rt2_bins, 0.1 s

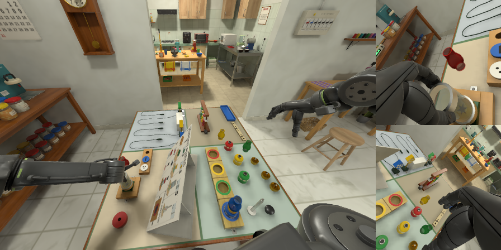R 331 -454 405, 0 0 -100, 100 0 0, 81, tips 13 -10 103, 18 89 104, 3 90 105, -11 90 102, -24 88 86. L 511 157 126, 1 -3 -100, -87 -49 1, 40, tips 14 -12 105, 19 -65 105, 6 -65 105, -8 -36 47, -18 -35 43. Base. Camera 132 -32 687, 72 -27 -65, -35 -94 0

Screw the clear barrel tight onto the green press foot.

0 128 128 128 128 128 128 0 128 128 128 128 128 128 128 128 128 128 128 128 128 128 128 128 128 128 128 128 89 174 128 128 128 128 128 128 128 128 128 128 128 128 128 128 128 128 128 128
